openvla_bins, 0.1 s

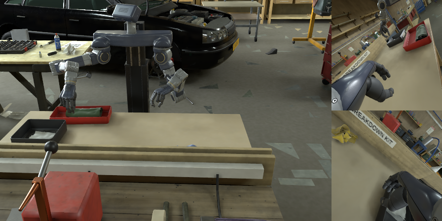R -516 -5 1802, 1 91 42, -6 42 -91, 22, tips 15 28 125, 24 66 126, 6 65 125, -10 40 66, -22 39 59. L -57 -35 1995, -27 94 22, 77 7 63, 30, tips 15 -24 125, 24 -69 125, 6 -69 125, -10 -40 66, -21 -39 60. Base. Camera 1744, -1 -90 -43

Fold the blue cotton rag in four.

128 128 128 128 128 128 59 128 128 128 128 128 128 128 128 128 128 128 128 128 128 128 128 128 128 128 128 128 80 128 128 128 128 128 128 128 128 128 128 128 128 128 128 128 128 152 128
